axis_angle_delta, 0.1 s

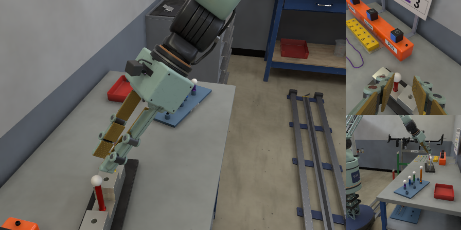R 851 343 1068, 48 43 -77, 67 -74 0, 42. Camera 583 797 1531, 20 -79 -57, -97 -25 0

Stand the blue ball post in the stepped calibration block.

position: -1.3 -5.3 0.7; rotation: -0.05 0.19 -0.98 2.6
